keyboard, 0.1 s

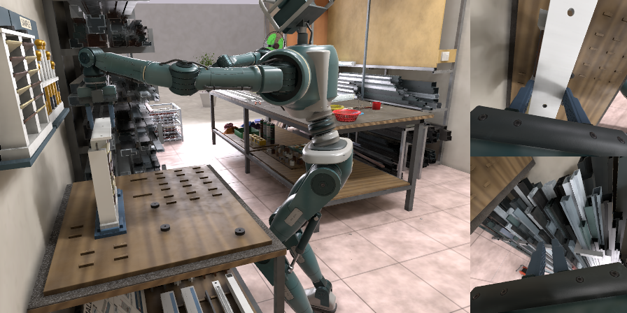R -214 178 1592, -81 57 15, -56 -82 11, 13. L -437 218 1092, 0 100 0, 94 0 33, 52. Base. Camera 532, -1 30 95, 100 3 0

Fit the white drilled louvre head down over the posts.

L> a3 s1 x12
